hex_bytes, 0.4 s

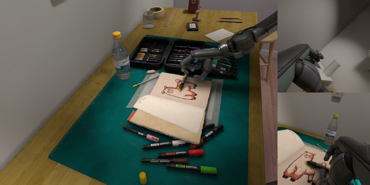R 178 533 646, -46 85 -23, -85 -36 37, 14, tips 20 33 127, 21 77 129, 7 52 88, -12 48 78, -25 46 70. L 105 336 -363, -82 0 57, 56 20 80, 114, tips 18 13 147, 25 -124 148, 5 -124 149, -15 -125 145, -33 -123 122. Camera 589, -6 68 73, 100 9 0

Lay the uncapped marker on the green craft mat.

7A28728859996BD8BADD980080080080080D7FB80080080080D800806800800800800800800800800800000800800800800800800800800800800800800800800800
